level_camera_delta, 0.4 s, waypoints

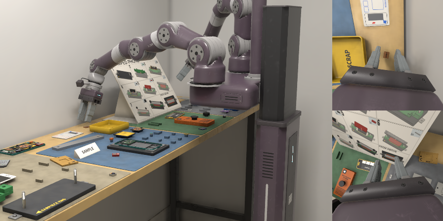R 67 289 2246, -62 79 -2, -2 1 100, 39. L -343 417 1893, -27 93 -26, -74 -2 68, 40. Base. Camera 455, 0 20 98, 100 0 0

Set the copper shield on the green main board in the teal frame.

R500500500 L502524503500502500488 B500500500
